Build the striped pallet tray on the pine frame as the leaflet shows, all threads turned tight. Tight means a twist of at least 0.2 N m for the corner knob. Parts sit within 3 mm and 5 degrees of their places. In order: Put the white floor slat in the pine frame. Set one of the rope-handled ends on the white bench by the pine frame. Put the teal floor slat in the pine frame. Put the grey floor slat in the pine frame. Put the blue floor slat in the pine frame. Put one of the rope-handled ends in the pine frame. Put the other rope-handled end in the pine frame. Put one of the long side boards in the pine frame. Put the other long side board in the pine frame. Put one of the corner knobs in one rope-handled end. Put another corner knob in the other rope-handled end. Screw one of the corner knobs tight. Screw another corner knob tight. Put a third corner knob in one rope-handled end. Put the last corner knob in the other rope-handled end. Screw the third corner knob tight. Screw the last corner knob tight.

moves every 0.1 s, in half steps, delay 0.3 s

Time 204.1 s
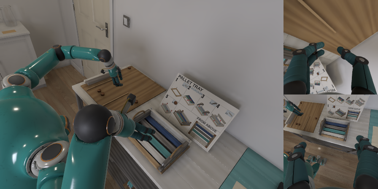C540 R501605336529573562587506451126t500425646i512574647m488574647e478612246 L481671481537590524503473596033t500526646i512476646m488476647e389631483

L437518579496466496500e442498504
L439520577494466494500e448496501
L437524576493466496500e452502500
L437528576490468496500e456504498
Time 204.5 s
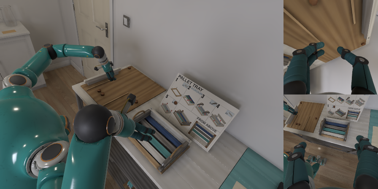C540 R501605336529573562587506451126t500425646i512574647m488574647e478612246 L467674499533590530477477595033t500526646i512476646m488476647e375632485

L437534576487470493500e455506497
L440534573486472491500e459506495
L443536570487472490500
L453538558490476490500
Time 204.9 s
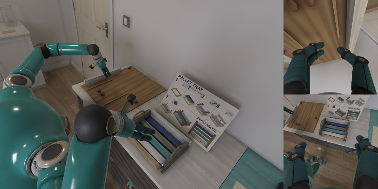C540 R501605336529573562587506451126t500425646i512574647m488574647e478612246 L453680516528591531453485587033t500526646i512476646m488476647e364632485

L464538544492482491500
L476534529494490494500
L486530517496494496500
L494518506
